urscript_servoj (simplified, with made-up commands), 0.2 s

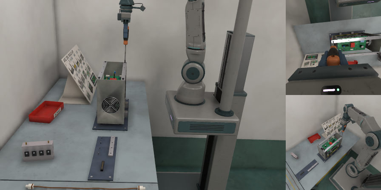R joints 15 1 -13 99 0 80 153, 410 -184 406, 0 0 -100, 1 100 0, 31. Torso joints 505. Base. Camera 388 1250 639, -6 -92 -38, -100 4 6
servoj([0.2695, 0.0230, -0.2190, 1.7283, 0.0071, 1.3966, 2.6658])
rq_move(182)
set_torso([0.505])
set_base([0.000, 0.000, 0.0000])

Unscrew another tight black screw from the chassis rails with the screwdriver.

servoj([0.2707, 0.0244, -0.2164, 1.7344, 0.0066, 1.3893, 2.4841])
rq_move(205)
set_base([0.000, 0.000, -0.0002])
